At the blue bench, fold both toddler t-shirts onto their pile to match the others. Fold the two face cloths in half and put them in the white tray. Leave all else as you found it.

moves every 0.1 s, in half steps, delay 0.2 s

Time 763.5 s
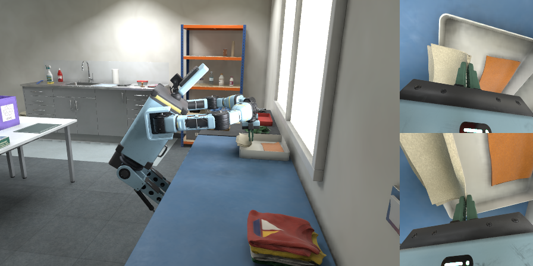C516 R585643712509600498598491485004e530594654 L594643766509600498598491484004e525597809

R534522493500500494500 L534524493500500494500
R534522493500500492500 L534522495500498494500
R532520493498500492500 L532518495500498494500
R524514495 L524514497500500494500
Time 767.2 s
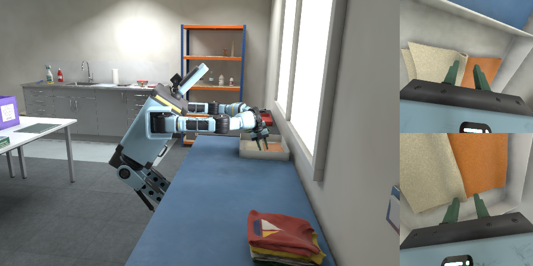C516 R606655708534594494593465486034e530601658 L614655762534594495593465485034e527605800

hold
R498484502502500502504 L498484500500500502504e500486498
R496466502502500502511 L494466500500500504510e500474500
R488450502500500504500e498468498 L488450502500500504500
R480446504500500506507 L482446504500500506508
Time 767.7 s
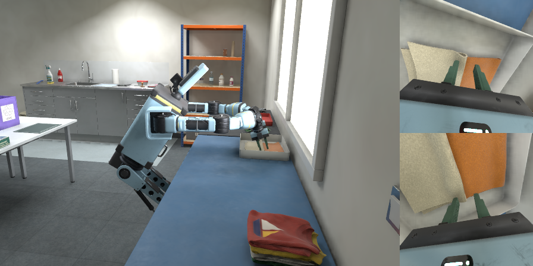C516 R606654708534594495593466486038e530600658 L614654762534594495593466485038e527604800

R476442505502500506500 L478442506500500506500
R470450503502500508509 L470450507502500508509
R456454499502500510500 L456454511502498510500
R438456493502498512508 L440456515502498512508
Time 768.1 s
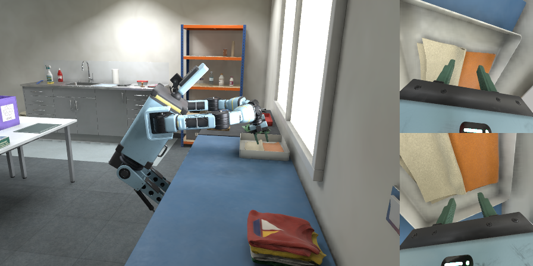C516 R602642709530595495594469486052e530594657 L610642762530595495594469485052e527598802

R422458484502496512500 L423458522502498512500
R410462478502496512509e483476438 L413462524502496512509e474478571
R407472474502498514500e479480434 L407470526502496514500
R407480472502498514505e479488438 L405478526502498514505
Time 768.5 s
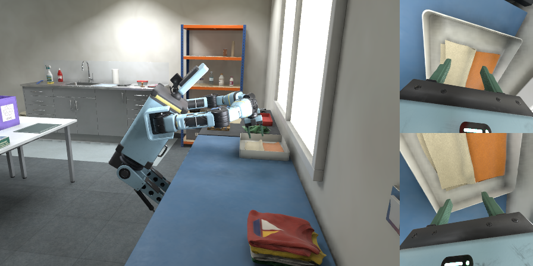C516 R589633707523597497596477487069e528589649 L598632766523597497596477486069e524593813

R413490470500496512500 L409490524500498512500
R419498470500496510504 L413498522500496510504
R421504468502496510500 L415504522500494510500
R423504466502496508504 L416504520500494510503
